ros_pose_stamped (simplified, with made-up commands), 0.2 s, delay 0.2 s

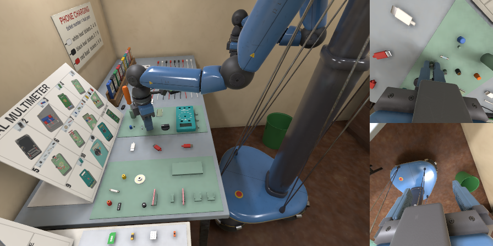R 266 -250 98, 0 0 -100, 0 -100 0, 94. L 512 291 22, 0 0 -100, 73 -69 0, 11. Base. Camera 153 751 509, 30 -70 -65, -93 -36 -4
right_pose: {position: {x: 0.2664, y: -0.2499, z: 0.0982}, orientation: {x: 1.000, y: 0.000, z: 0.000, w: 0.000}}
right_gripper: {position: 0.0940}
left_pose: {position: {x: 0.5121, y: 0.2911, z: 0.0217}, orientation: {x: 0.918, y: 0.396, z: 0.000, w: 0.001}}
left_gripper: {position: 0.0114}
base: {forward: 0.0000, left: 0.0000, turn_left: 0.000}

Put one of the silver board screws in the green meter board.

right_pose: {position: {x: 0.2663, y: -0.2499, z: 0.0983}, orientation: {x: 1.000, y: 0.000, z: 0.000, w: 0.000}}
left_pose: {position: {x: 0.5125, y: 0.2908, z: 0.0225}, orientation: {x: 0.918, y: 0.396, z: 0.000, w: 0.001}}
left_gripper: {position: 0.0132}
base: {forward: 0.0002, left: 0.0001, turn_left: 0.000}
